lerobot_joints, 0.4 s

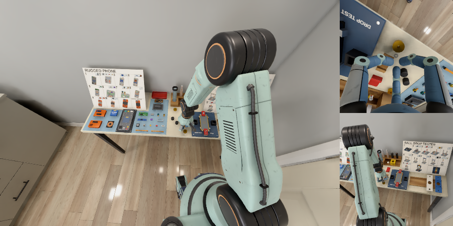R joints -9 35 122 -4 15 -67, 384 65 32, 1 0 -100, 16 99 0, 14, tips 0 -15 132, 13 8 133, -13 8 133. Torso joints 286. Base. Camera 42 202 744, 54 -6 -84, -11 -99 0
{"j1.pos": -8.9, "j2.pos": 35.0, "j3.pos": 122.1, "j4.pos": -4.4, "j5.pos": 15.5, "j6.pos": -67.4, "grip.pos": 10, "thumb_x.pos": 0.0, "thumb_y.pos": -14.8, "thumb_z.pos": 132.5, "index_x.pos": 13.2, "index_y.pos": 7.7, "index_z.pos": 132.9, "middle_x.pos": -13.0, "middle_y.pos": 7.7, "middle_z.pos": 132.7, "t1.pos": 286.1, "forward.pos": 0.0, "left.pos": 0.0, "turn_left.pos": 0.0}

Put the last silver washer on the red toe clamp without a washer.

{"j1.pos": -9.1, "j2.pos": 39.5, "j3.pos": 120.8, "j4.pos": -8.0, "j5.pos": 12.5, "j6.pos": -63.7, "grip.pos": 10, "thumb_x.pos": 0.0, "thumb_y.pos": -15.1, "thumb_z.pos": 132.6, "index_x.pos": 13.0, "index_y.pos": 7.7, "index_z.pos": 132.9, "middle_x.pos": -12.9, "middle_y.pos": 7.7, "middle_z.pos": 132.8, "t1.pos": 286.1, "forward.pos": 0.0, "left.pos": 0.1, "turn_left.pos": 0.0}
